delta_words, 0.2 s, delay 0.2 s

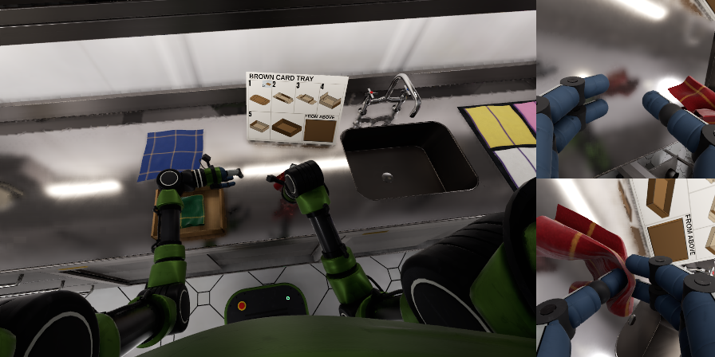R 85 715 408, 8 66 75, 27 -74 62, 0, tips 0 -7 143, 12 9 146, -12 8 145. L -120 780 431, 53 76 37, 79 -61 11, 28, tips 0 23 145, 12 -22 146, -12 -22 146. Base. Camera 928, 0 88 48, 100 0 0

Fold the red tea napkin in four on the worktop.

R right 17 up 28 away 14 tipaway 3 ccw 16t500506498i500493497m500495498 L right 2 up 12 near 7 tipaway 6 cw 2 tipleft 3 close 1t500500500i500500500m500500500 B500500500
